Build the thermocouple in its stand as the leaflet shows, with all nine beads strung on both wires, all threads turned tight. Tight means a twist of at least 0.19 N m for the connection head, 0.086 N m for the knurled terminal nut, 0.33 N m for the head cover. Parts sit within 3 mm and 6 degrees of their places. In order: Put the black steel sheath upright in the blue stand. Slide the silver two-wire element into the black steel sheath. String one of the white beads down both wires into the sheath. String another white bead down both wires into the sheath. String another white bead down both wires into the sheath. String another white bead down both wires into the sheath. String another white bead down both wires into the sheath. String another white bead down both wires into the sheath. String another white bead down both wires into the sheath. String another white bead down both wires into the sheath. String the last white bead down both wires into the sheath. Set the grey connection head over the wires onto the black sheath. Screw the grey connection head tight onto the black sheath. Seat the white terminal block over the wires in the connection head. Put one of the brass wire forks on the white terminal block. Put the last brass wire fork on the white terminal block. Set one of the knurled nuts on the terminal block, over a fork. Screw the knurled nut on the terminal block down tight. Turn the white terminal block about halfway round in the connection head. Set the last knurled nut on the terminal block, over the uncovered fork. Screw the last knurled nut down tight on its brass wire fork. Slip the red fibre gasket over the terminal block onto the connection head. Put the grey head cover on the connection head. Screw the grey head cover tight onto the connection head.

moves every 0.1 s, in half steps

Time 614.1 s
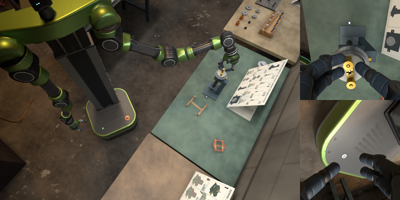C566 R341907365546584527520460590030t500476645i512523647m488523646e345772372 L621752419501600498583498444015t500516645i512484647m488485646e526728425

L500498504502420500500t500495500
L496500504502446502500t500495500i500505500
Lt500495500i500506500m500499500
Lt500500499i500506500m500499500
L496500502500510500500i500506500
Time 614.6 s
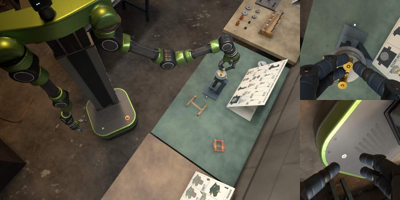C566 R341907365546584527520460590030t500476645i512523647m488523646e345772372 L621752420501600499596499471008t500513646i512490648m488487647e524731422

L496500500500530500500t500497499i500502499m500501500
L498498498500562498500t500493498i500504498m500504499
L498496498500592496500t500492498
L496496498498614496500t500494498
L494494497496622496500i500505497
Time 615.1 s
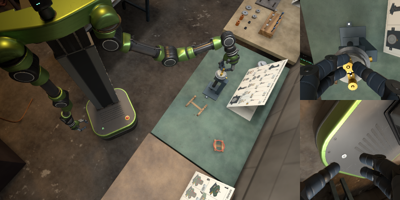C566 R341907365546584527520460590030t500476645i512523647m488523646e345772372 L621753419501600500567499425005t500512645i512491647m488488646e526727426

L494494497496620498500t500494498i500506497m500503499
L492496499498612500500t500493497m500504498
L492496499500590500500t500492497i500507497m500505498
L492498501502566500500t500494498i500505498m500504499
L494496501502540500500t500498500i500502500m500501500
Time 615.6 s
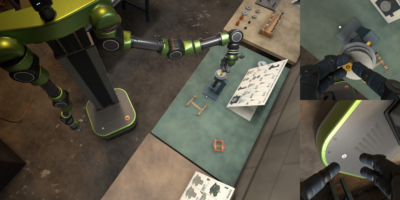C566 R341907365546584527520460590030t500476645i512523647m488523646e345772372 L620753419501600499508499400005t500511645i512491647m488488646e533713429

L496496504502516500500t500501500i500499500m500499500
L498498504500490502500t500503500i500498500m500497500
L498498502500464500500t500504500i500497500m500496500
L498496500498428500500t500504500i500496500m500496500
L498494498496398500500m500498500
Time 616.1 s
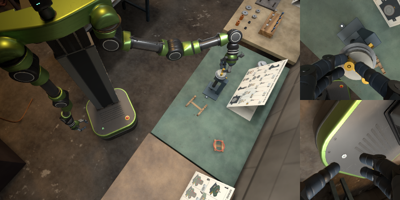C566 R341907365546584527520460590030t500476645i512523647m488523646e345772372 L620752419500600499519499402012t500516646i512487647m488485646e532715428

L500494498494378497500i500496500
L502494498496372498500
L502496500498378498500
L502498502500392500500t500495500i500506499m500504500
L500500502502420500500m500505500
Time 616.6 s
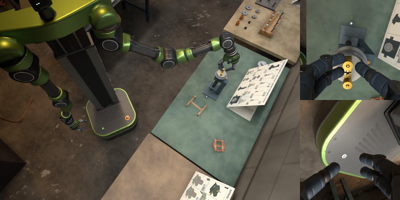C566 R341907365546584527520460590030t500476645i512523647m488523646e345772372 L621752419501600499590498456012t500515646i512486647m488485647e525729424

L498500504502446502500t500495500
L496500502502470502500t500495500i500500499m500505500
L496500502t500498499i500501500m500501500
Lt500494497i500504498m500503498
Lt500494497i500506499m500503498
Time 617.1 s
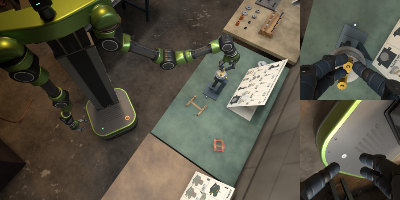C566 R341907365546584527520460590030t500476645i512523647m488523646e345772372 L621752419500600499596500473007t500512646i512489646m488488647e524730422

Li500505498
Lm500504499
hold
Li500504499
L496494502t500497499i500502499m500502499
L496488502t500499500i500500501m500499500
L496482502t500501500i500499500
L496476500t500500499i500500499
L496474500t500501499i500500499
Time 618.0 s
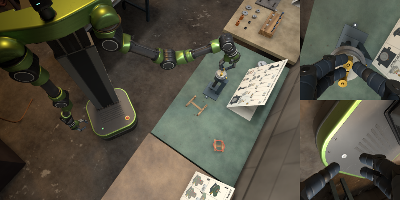C566 R341907365546584527520460590030t500476645i512523647m488523646e345772372 L621751420500600500596500472007t500512645i512489646m488488646e525730422

L498476500t500504500i500496500m500497500
L498482502i500495501
Lt500504501m500497500
hold
Lm500499500
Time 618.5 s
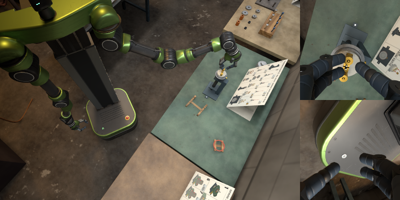C566 R341907365546584527520460590030t500476645i512523647m488523646e345772372 L621748420500600500596500472015t500517646i512485647m488485646e525729422

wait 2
L498500500500496500500
L498502500500494500500
L496502500500494500500
hold
L496506502
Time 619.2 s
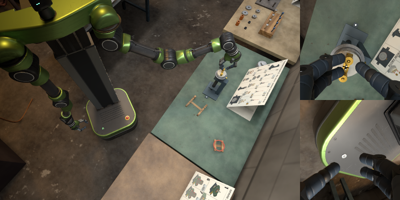C566 R341907365546584527520460590030t500476645i512523647m488523646e345772372 L621748419500600500597500475015t500517646i512485647m488484646e525729422

L498514502
L498520502
L498520502
hold
hold
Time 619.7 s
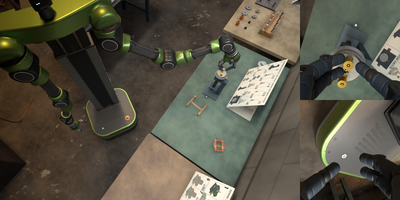C566 R341907365546584527520460590030t500476645i512523647m488523646e345772372 L621752420500600500597500475016t500517646i512485647m488484646e524730422

hold
Lt500495500i500504500m500504500
Li500505500
Lt500495500i500505500m500505500
Lt500494500i500505500m500505500
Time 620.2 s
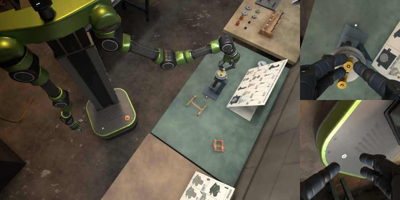C566 R341907365546584527520460590030t500476645i512523647m488523646e345772372 L621752420500600500597500475008t500513646i512488647m488488647e524731422

Lt500499500i500501500m500505500
Lt500497499i500502499m500501500
Lt500494497i500505498m500503498
Lt500491496i500507497m500504497
Lt500493497i500505498m500504498
Lt500493497i500506498m500505498
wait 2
L496498500500514500500t500493497
L496498500500532498500
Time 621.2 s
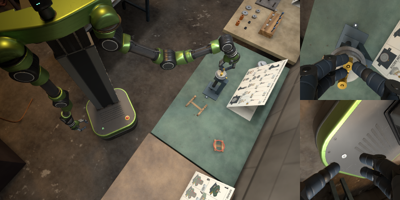C566 R341907365546584527520460590030t500476645i512523647m488523646e345772372 L621752419500600500596500472005t500511645i512490647m488490646e524730422

L496496500498564498500t500492497
L498496498498592496500
L498496498498614496500i500507497m500506498
L496494498498622496500t500491497
L494494497496620498500
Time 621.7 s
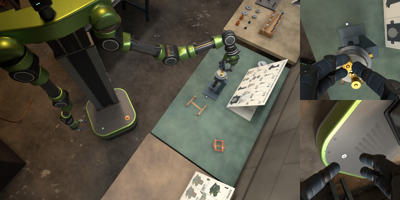C566 R341907365546584527520460590030t500476645i512523647m488523646e345772372 L621752419501600499555499417004t500511645i512490647m488490646e527725426

L492494497498612500500
L492496499500590500500
L494498501500566500500t500494497i500505498m500505498
L494498503502540500500t500498499i500502499m500502499
L496498504502516502500t500501500i500499500m500499500
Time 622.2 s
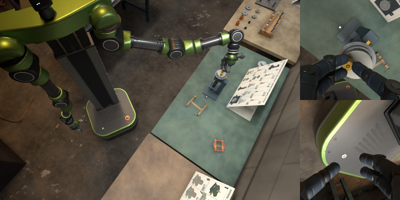C566 R341907365546584527520460590030t500476645i512523647m488523646e345772372 L620752419501600499505499400005t500512646i512489647m488489646e534712429

L496496502502490502500t500502500i500498500m500498500
L498496502500464500500t500503500i500497500m500496500
L498496500498428500500t500504500i500496500m500495500
L498496498496398498500m500497500
L500494498494378497500
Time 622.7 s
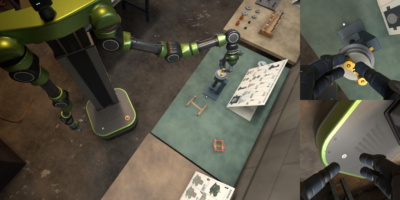C566 R341907365546584527520460590030t500476645i512523647m488523646e345772372 L620752419500600499537499407014t500516646i512485647m488485646e531719428

L502494498496372498500
L502496502498378498500
L502498502500392498500t500495500i500505500m500504500
L500500504502420500500t500494500
L498500504502446502500i500506500m500505500
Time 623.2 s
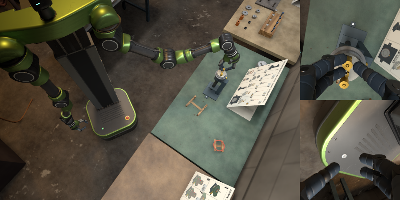C566 R341907365546584527520460590030t500476645i512523647m488523646e345772372 L621752419501600499594499467008t500512646i512488647m488487647e524730423

Lt500494500i500501500m500500501
L496502502t500498499i500502499m500501499
L496500500502510500500t500494497i500504498m500504498
L496500500500530500500t500492496i500507497m500507497
L496498500500562498500t500491496
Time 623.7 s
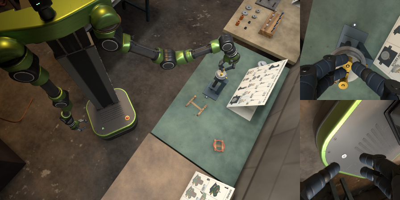C566 R341907365546584527520460590030t500476645i512523647m488523646e345772372 L621752419500600500594499465005t500511645i512489646m488488646e524730422

L498496500498592496500
L496496498498614496500
L496494498498622496500
L494496497498620498500
L494496499498612500500
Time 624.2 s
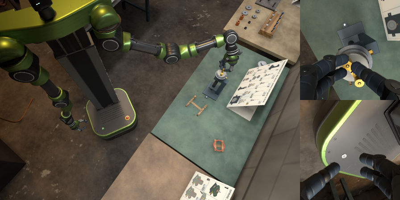C566 R341907365547584527520460590030t500476645i512523647m488523646e345772372 L620752419501600499541499409004t500510645i512490646m488489646e529722427

L494496499498592502500
L494498501500568502500t500495498i500505499m500504499
L496498504502540500500t500498499i500502499m500501499
L496498504502516500500t500501500i500499500m500499500
L496498504502490500500t500502500i500498500m500498500
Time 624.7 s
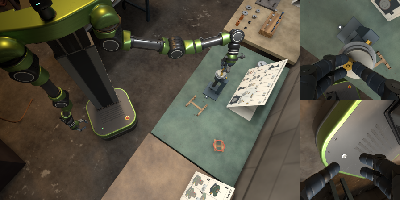C566 R341907365546584527520460590030t500476645i512523647m488523646e345772372 L620752419500600500504500400006t500512645i512489647m488488646e534710429

L498496502500464500500t500503500i500496500m500496500
L498496500498428500500t500503500i500496500m500496500
L498496498496398500500m500498500
L500496498494378497500
L502494498496372498500t500501500
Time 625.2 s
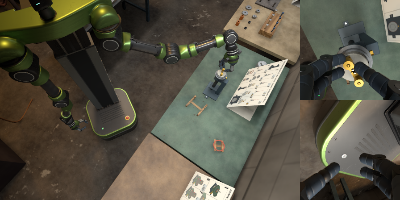C566 R341907365546584527520460590030t500476645i512523647m488523646e345772372 L620752419500600499561499421013t500515645i512485647m488485646e529722427

L502496500498378498500t500501500
L502496502500392498500t500496500i500504500m500503501
L500500502502420500500i500505500
L498500504502446502500t500495500i500505500m500504500
L496500502502470502500t500495500i500499500m500506500
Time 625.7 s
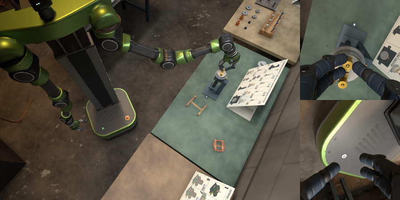C566 R341907365546584527520460590030t500476645i512523647m488523646e345772372 L621752419501600499596499472007t500512646i512488647m488487647e524730422

L496502502502488502500t500501500m500506500
L496500502500510500500t500497499i500503499m500502499
L496500502500532500500t500494497i500508498m500503498
L498498500500564498500t500490496i500509497m500504497
L498496498500592496500i500506498
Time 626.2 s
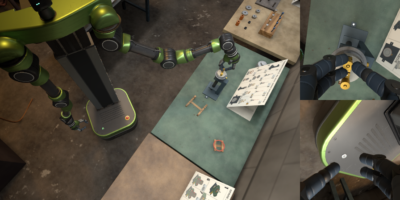C566 R341907365546584527520460590030t500476645i512523647m488523646e345772372 L621752419500600500589500454004t500511645i512489646m488490646e525730423

L496496498498612496500i500506498m500505498
L496494498496622496500
L494496497496620498500
L492496499498612500500
L492496501500590500500
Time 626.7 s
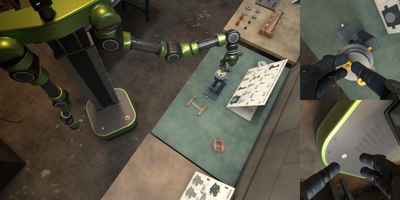C566 R341907365547584527520460590030t500476645i512523647m488523646e345772372 L620752419501600499533499406004t500510645i512489647m488489646e531719428

L494498501500568502500t500494497i500505498m500504498
L496498504502540502500t500498499i500502499m500501499
L496498504502516500500t500501500i500499500m500499500
L496498504502490500500t500502500i500498500m500498500
L498496502500464500500t500503500i500496500m500496500
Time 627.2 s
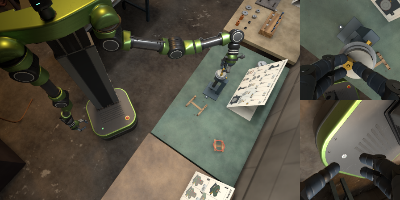C566 R341907365546584527520460590030t500476645i512523647m488523646e345772372 L620752419500600500508500400008t500513645i512487647m488488646e534711428

L498496500498428500500t500503500i500496500m500496500
L500496498496398498500
L500494498494378497500
L502494498494372497500t500502500
L502496500498378498500
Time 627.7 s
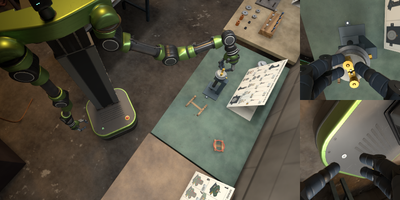C566 R341907365546584527520460590030t500476645i512523647m488523646e345772372 L621752419501600498568498427014t500515645i512484647m488485646e527726426

L502498502500392498500t500496500i500505500m500503500
L498498502502420500500m500504500
L496500504502446502500i500505500
Lt500495500i500506499m500504500
L496500502502486502500t500498500i500501500m500499500
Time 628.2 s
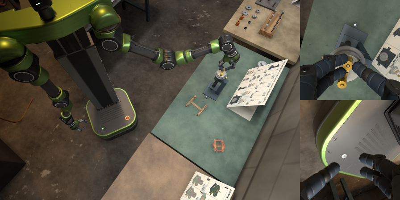C566 R341907365546584527520460590030t500476645i512523647m488523646e345772372 L621752420501600499597499474006t500512646i512489647m488488647e524731422

Lt500497499i500502499m500502499
Lt500494497i500504498m500504498
Lt500492496i500507497m500506498
hold
Lm500506498
Lt500496499i500504499m500503500
L496500502500508500500
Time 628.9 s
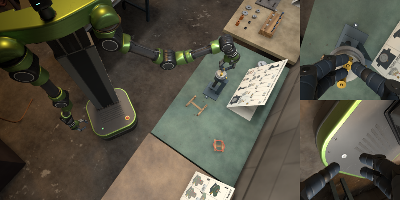C566 R341907365546584527520460590030t500476645i512523647m488523646e345772372 L621752419500600500597500476004t500511645i512490646m488490646e524730422

L498502502500522500500
L498502500500548498500
L498502500498578496500
L498500498498604496500
L498500498496620496500t500494498i500506498m500503499
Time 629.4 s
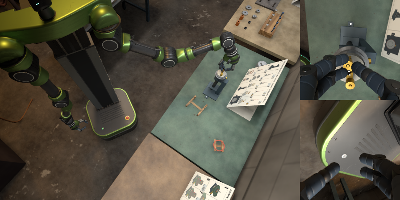C566 R341907365547584527520460590030t500476645i512523647m488523646e345772372 L621752419501600500576499435004t500511645i512489647m488490646e526728425

L496498498496624498500t500493497m500503498
L494500497498620498500t500492497i500508497m500505498
L494500499498604500500
L494500501500582500500
L494500501500554502500t500496499i500504499m500502500
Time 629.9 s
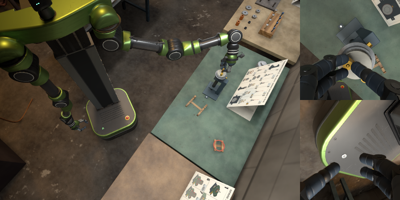C566 R341907365547584527520460590030t500476645i512523647m488523646e345772372 L620752419501600499516499401003t500510645i512490647m488491645e533714428

L496502504502530502500t500501500i500499500m500499500
L498500504502504500500t500501500i500498500m500498500
L498500502500480500500t500502500i500497500m500497500
L498500500498448500500t500503499i500496500m500495500
L498498500496412500500i500496500
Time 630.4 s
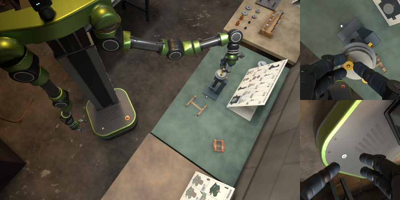C566 R341907365546584527520460590030t500476645i512523647m488523646e345772372 L620753419500600500522500402010t500514645i512486647m488487646e533714428

L498496500496386498500t500502499m500496500
L500494498496372498500t500501500m500499500
L500494498496374498500
L500496502498384498500t500501501m500500501
L500498504500406498500t500497501i500505500m500502501
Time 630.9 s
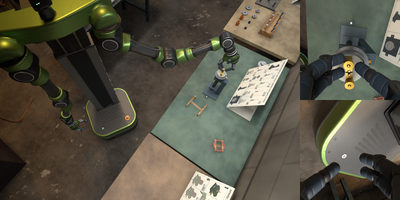C566 R341907365546584527520460590030t500476645i512523647m488523646e345772372 L620752419501600498584498446014t500516645i512484647m488485646e525729425

L498498504502432500500m500503501
L496500504502460502500t500495500i500505500m500504500
L496500502502480502500t500497500i500505500m500505500
L496500500502500502500t500500499i500505500m500505500
L496498500502518500500t500498500i500501500m500501500
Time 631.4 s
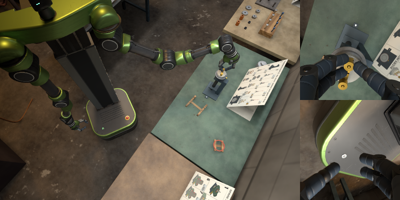C566 R341907365546584527520460590030t500476645i512523647m488523646e345772372 L620753420500600500597499474007t500513646i512490647m488489647e524731422

L496498500500546498500t500495498i500502499m500501499
L498498500498578498500t500491497i500504498m500503498
L498496498498604496500t500489496i500507497m500505498
L496494498498620496500t500490496m500505498
L494494497496624496500i500507497
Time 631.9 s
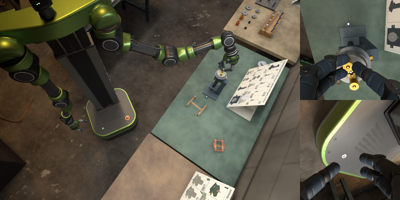C566 R341907365546584527520460590030t500476645i512523647m488523646e345772372 L620753419501600500562499422004t500511645i512490647m488490646e526727426

L492494497498620498500
L492496499498602500500
L492498501500580502500
L492498503502552502500t500493497i500505498
L494496503502528502500t500498499i500501499m500500499
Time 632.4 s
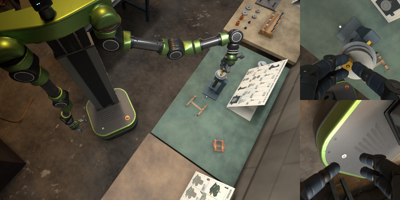C566 R341907365546584527520460590030t500476645i512523647m488523646e345772372 L620753419501600499506499400004t500511645i512489647m488492646e533713429

L496496504502502500500t500504500i500497500m500494501
L498496504500478500500t500506501i500495500m500492501
L498496502498446500500t500506500i500495500m500492501
L498496498496412500500m500496500
L498496498496386498500t500501500m500499500
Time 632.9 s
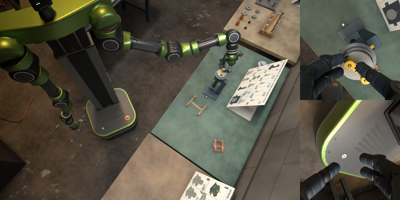C566 R341907365546584527520460590030t500476645i512523647m488523646e345772372 L620753419500600499537499407017t500518645i512484647m488484646e531718428

L500494498496374498500i500500499
L502494500496374498500
L502496502498384498500i500501500
L500498502500406500500t500495500i500504500m500505500
L498500502502432502500
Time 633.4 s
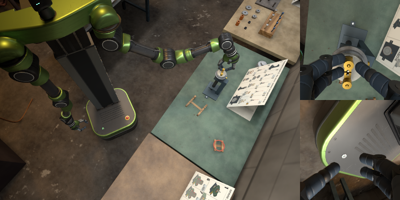C566 R341907365546584527520460590030t500476645i512523647m488523646e345772372 L620752419501600498591498458015t500517646i512485646m488485647e524730424

L498500504502458502500t500495500i500505500m500505500
L496500502i500504500m500505500
L496500502t500500499i500504500m500505500
L496500502502498500500t500498499i500501500m500501500
Lt500494498i500502499m500501499
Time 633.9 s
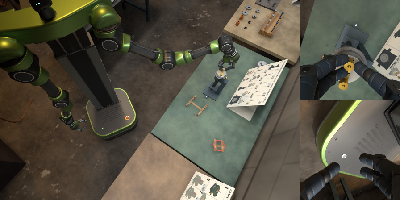C566 R341907365546584527520460590030t500476645i512523647m488523646e345772372 L620753420501600499597499476007t500514646i512489647m488490647e524731422

Lt500490497i500503498m500503498
Lt500489496i500505497m500505497
hold
L496496502t500494498i500504499m500504499
L496490502t500498499i500501500m500501500
L496484502t500501500i500499500m500499500
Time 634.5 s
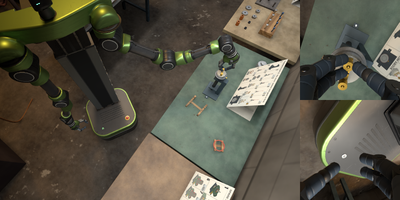C566 R341907365546584527520460590030t500476645i512523647m488523646e345772372 L620753420500600500597500476006t500512645i512489646m488490646e524731422

L496478502
L496474502
L496476500t500502500i500498500m500497500
L498480500t500504500i500496500m500495500
L498486500
